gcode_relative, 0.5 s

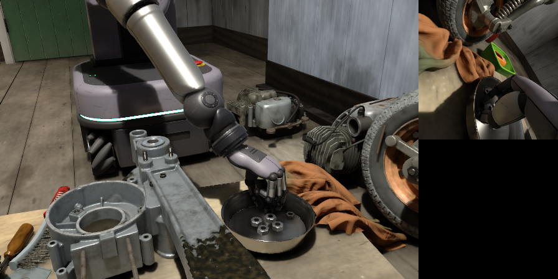R 617 91 108, 12 5 -99, 76 63 13, 10, tips 13 23 104, 13 54 105, 6 38 54, -9 36 48. Camera 1096 -178 465, -87 30 -39, 34 94 -4

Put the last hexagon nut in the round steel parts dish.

G91 G1 X-10.5 Y-5.4 Z79.3 A0.0 B0.0 C0.0 S20.9
M100 (thumb) -0.1 -6.4 -0.4
M100 (index) 0.1 10.0 0.0
M100 (middle) 0.0 -0.1 4.1
M100 (ring) 0.0 -1.5 4.7
